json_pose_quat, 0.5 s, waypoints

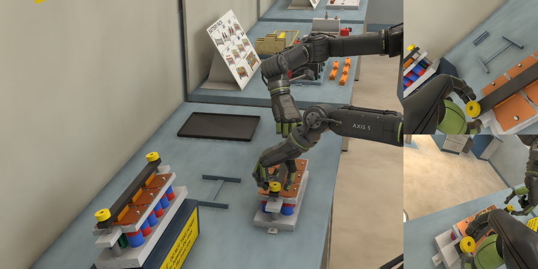R 433 115 124, 0 0 -100, -36 93 0, 36, tips 15 21 124, 24 72 125, 7 72 125, -10 40 66, -22 39 60. L 473 381 123, -1 0 -100, -99 16 1, 36, tips 15 -21 124, 23 -72 125, 6 -72 125, -10 -41 66, -21 -39 59. Base. Camera 460 1640 822, 14 -90 -40, -99 -14 -4
{"right": {"position": [0.433, 0.115, 0.124], "rotation": [0.002, 0.182, -0.983, 0.002], "gripper": 0.036, "thumb": [0.015, 0.021, 0.124], "index": [0.024, 0.072, 0.125], "middle": [0.007, 0.072, 0.125], "ring": [-0.010, 0.040, 0.066], "little": [-0.022, 0.039, 0.060]}, "left": {"position": [0.473, 0.381, 0.123], "rotation": [0.003, 0.647, -0.763, -0.002], "gripper": 0.036, "thumb": [0.015, -0.021, 0.124], "index": [0.023, -0.072, 0.125], "middle": [0.006, -0.072, 0.125], "ring": [-0.010, -0.041, 0.066], "little": [-0.021, -0.039, 0.059]}, "base": [0.000, 0.000, 0.000]}

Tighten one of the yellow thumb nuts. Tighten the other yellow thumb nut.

{"right": {"rotation": [0.001, 0.511, -0.859, 0.001], "gripper": 0.026, "thumb": [0.015, 0.026, 0.124], "index": [0.024, 0.067, 0.125], "middle": [0.007, 0.067, 0.125], "little": [-0.021, 0.039, 0.059]}, "left": {"position": [0.474, 0.381, 0.123], "rotation": [0.002, 0.873, -0.488, -0.001], "gripper": 0.023, "thumb": [0.015, -0.028, 0.124], "index": [0.023, -0.067, 0.125], "middle": [0.006, -0.068, 0.125], "ring": [-0.010, -0.041, 0.065], "little": [-0.021, -0.039, 0.060]}}
